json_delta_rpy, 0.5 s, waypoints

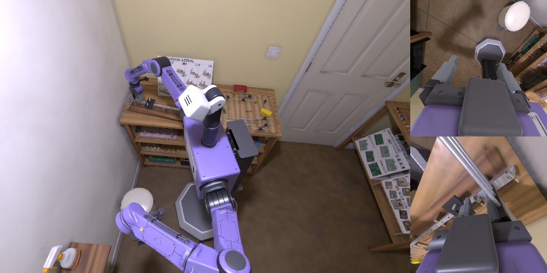R 353 -699 109, 0 0 -100, 54 -84 -1, 35. L 379 251 323, 0 0 -100, 0 -100 0, 94. Base. Camera 234 446 1233, -19 -52 -83, -96 26 6

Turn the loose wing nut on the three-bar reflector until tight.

{"right": {"position": {"x": 0.1, "y": -0.2, "z": -0.1}, "rotation": {"roll": -0.3, "pitch": -0.3, "yaw": 46.0}, "grip": 0.04}, "left": {"position": {"x": -0.1, "y": 0.2, "z": 0.0}, "rotation": {"roll": 0.2, "pitch": -0.2, "yaw": 0.0}}}
